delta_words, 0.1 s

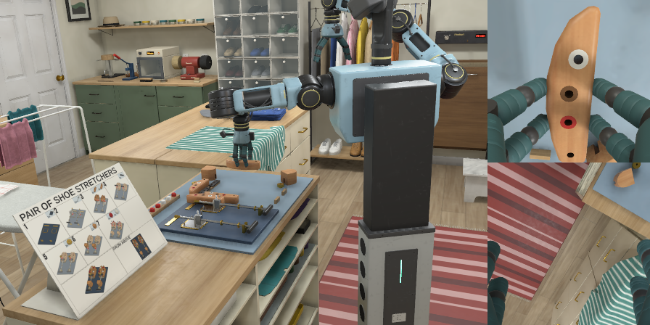R 343 229 2011, 0 100 0, -100 0 -9, 112, tips 19 -66 131, 19 66 131, -19 66 131, -19 -66 131. L -33 608 1884, 0 100 1, 27 -1 96, 32, tips 19 25 130, 19 -24 131, -19 -24 131, -19 24 130. Base. Camera 1605, -2 31 95, 100 5 0

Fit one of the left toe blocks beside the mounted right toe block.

R right 2 away 1 tipaway 0 L left 51 up 5 near 80 tipnear 1 cw 2 close 15t500487496i500522491m500523491r500478492 B500500500
